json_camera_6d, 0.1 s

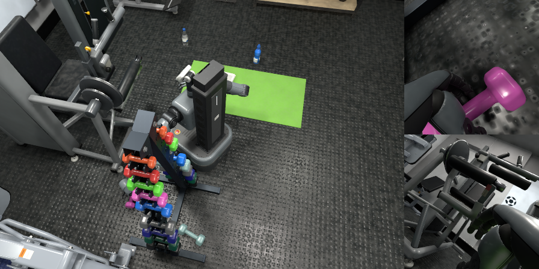R -166 -387 2423, -75 43 51, -65 -30 -70, 52, tips 17 12 123, 27 81 125, 6 81 124, -22 144 97. L -574 503 2284, -46 43 78, -88 -28 -37, 51, tips 17 -13 123, 27 -81 125, 6 -81 124, -13 -40 66. Base. Camera 2234, -4 -51 -86
{"right": {"position": [-0.166, -0.387, 2.423], "rotation": [0.142, 0.851, -0.506, -0.651, -0.305, -0.696], "gripper": 0.052, "thumb": [0.017, 0.012, 0.123], "index": [0.027, 0.081, 0.125], "middle": [0.006, 0.081, 0.124], "ring": [-0.022, 0.144, 0.097]}, "left": {"position": [-0.574, 0.503, 2.284], "rotation": [-0.059, 0.858, -0.510, -0.884, -0.282, -0.372], "gripper": 0.051, "thumb": [0.017, -0.013, 0.123], "index": [0.027, -0.081, 0.125], "middle": [0.006, -0.081, 0.124], "ring": [-0.013, -0.040, 0.066]}, "base": [0.000, 0.000, 0.000]}

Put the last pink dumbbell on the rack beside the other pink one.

{"right": {"position": [-0.166, -0.387, 2.423], "rotation": [0.142, 0.851, -0.506, -0.650, -0.305, -0.696], "gripper": 0.052, "thumb": [0.017, 0.012, 0.123], "index": [0.027, 0.081, 0.125], "middle": [0.006, 0.080, 0.124], "ring": [-0.022, 0.144, 0.097]}, "left": {"position": [-0.576, 0.504, 2.286], "rotation": [-0.058, 0.857, -0.512, -0.883, -0.283, -0.374], "gripper": 0.052, "thumb": [0.017, -0.013, 0.123], "index": [0.027, -0.081, 0.125], "middle": [0.006, -0.080, 0.124], "ring": [-0.013, -0.040, 0.066]}, "base": [0.000, 0.000, 0.000]}
